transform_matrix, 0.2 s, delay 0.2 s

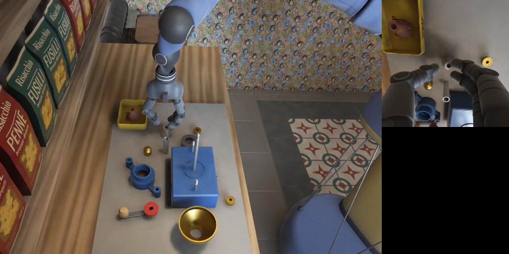R 815 -376 82, 1 -1 -100, -95 31 -2, 25, tips 0 -24 176, 15 23 178, -15 23 178. Camera 1049 344 843, -29 -63 -72, -93 36 7
matrix: -0.306 -0.952 0.014 0.815 -0.952 0.305 -0.008 -0.376 0.003 -0.016 -1.000 0.082; gripper: 0.025; thumb: 0.000 -0.024 0.176; index: 0.015 0.023 0.178; middle: -0.015 0.023 0.178

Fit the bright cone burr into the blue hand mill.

matrix: -0.306 -0.952 0.008 0.812 -0.952 0.306 -0.001 -0.373 -0.002 -0.008 -1.000 0.076
